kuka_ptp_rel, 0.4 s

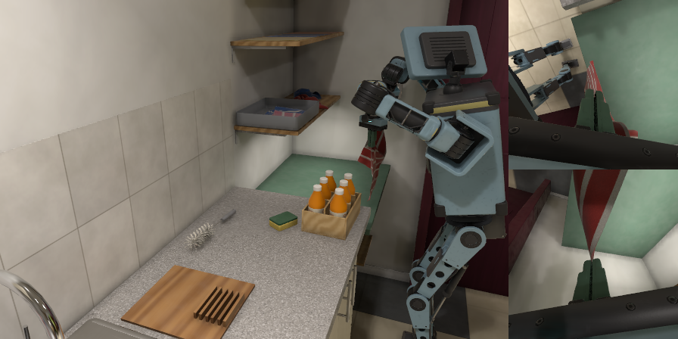R joints 146 51 -103 131 105 -107 -47, 340 -275 1214, 22 -37 -90, 86 52 0, 1. L joints 132 22 -101 118 -65 76 -28, 327 39 1130, -1 -3 -100, 88 -47 1, 2. Torso joints 495. Base. Camera 96 1740 1659, 39 -85 -36, -91 -41 -2

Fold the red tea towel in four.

R: PTP_REL {A1 0.68, A2 -1.36, A3 -6.97, A4 0.96, A5 -0.48, A6 1.49, A7 11.55}
R: GRIP(1.3)
L: PTP_REL {A1 3.74, A2 -3.06, A3 -2.86, A4 -0.35, A5 0.48, A6 3.54, A7 10.95}
L: GRIP(0.0)
